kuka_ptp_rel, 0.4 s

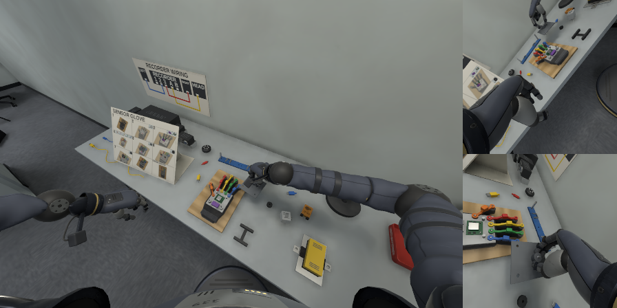R joints 57 44 -84 114 29 -63 60, 492 -105 107, 0 -1 -100, 94 34 -1, 14, tips 15 33 124, 24 62 125, 6 61 125, -10 42 56, -22 42 51. L joints -13 107 -31 127 110 -10 -42, 339 330 143, 0 0 -100, -64 77 0, 14, tips 15 -27 124, 16 -67 126, 6 -44 74, -10 -40 66, -21 -39 59. Torso joints 800. Base. Head 0 48. Camera 129 0 690, 67 0 -74, 0 -100 0

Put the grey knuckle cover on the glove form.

R: PTP_REL {A1 0.35, A2 -14.18, A3 -2.24, A4 -3.04, A5 -2.22, A6 -5.20, A7 0.74}
R: GRIP(0.2)
L: PTP_REL {A1 0.08, A2 0.10, A3 -0.07, A4 0.08, A5 0.05, A6 0.05, A7 0.00}
L: GRIP(13.2)
